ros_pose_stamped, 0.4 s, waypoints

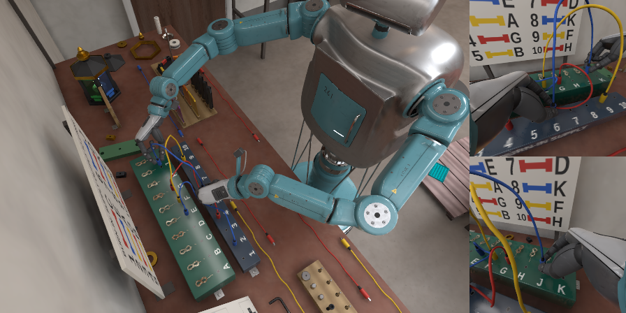R 700 -178 105, 4 64 -76, 100 -6 0, 1, tips 15 36 124, 16 59 125, 6 44 65. L 623 -22 76, 4 -64 -77, -100 -5 -1, 2, tips 15 -33 125, 16 -56 126, 7 -44 65. Base. Camera 753 401 890, -28 -48 -83, -85 52 -2
right_pose: {position: {x: 0.7002, y: -0.1781, z: 0.1054}, orientation: {x: -0.682, y: -0.645, z: -0.251, w: 0.235}}
right_gripper: {position: 0.0009}
right_thumb: {thumb_x: 0.0149, thumb_y: 0.0360, thumb_z: 0.1240}
right_index: {index_x: 0.0162, index_y: 0.0594, index_z: 0.1254}
right_middle: {middle_x: 0.0064, middle_y: 0.0444, middle_z: 0.0653}
left_pose: {position: {x: 0.6231, y: -0.0222, z: 0.0760}, orientation: {x: 0.678, y: -0.652, z: 0.250, w: 0.230}}
left_gripper: {position: 0.0019}
left_thumb: {thumb_x: 0.0148, thumb_y: -0.0332, thumb_z: 0.1245}
left_index: {index_x: 0.0160, index_y: -0.0560, index_z: 0.1257}
left_middle: {middle_x: 0.0066, middle_y: -0.0441, middle_z: 0.0653}
base: {forward: 0.0000, left: 0.0000, turn_left: 0.000}

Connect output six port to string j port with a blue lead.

right_pose: {position: {x: 0.6992, y: -0.1783, z: 0.0973}, orientation: {x: -0.682, y: -0.645, z: -0.251, w: 0.235}}
right_gripper: {position: 0.0000}
right_thumb: {thumb_x: 0.0157, thumb_y: 0.0411, thumb_z: 0.1225}
right_index: {index_x: 0.0170, index_y: 0.0527, index_z: 0.1231}
right_middle: {middle_x: 0.0064, middle_y: 0.0443, middle_z: 0.0654}
left_pose: {position: {x: 0.6243, y: -0.0211, z: 0.0728}, orientation: {x: 0.677, y: -0.656, z: 0.252, w: 0.218}}
left_gripper: {position: 0.0000}
left_thumb: {thumb_x: 0.0158, thumb_y: -0.0411, thumb_z: 0.1226}
left_index: {index_x: 0.0171, index_y: -0.0482, index_z: 0.1231}
left_middle: {middle_x: 0.0066, middle_y: -0.0439, middle_z: 0.0649}
base: {forward: -0.0005, left: -0.0004, turn_left: 0.000}
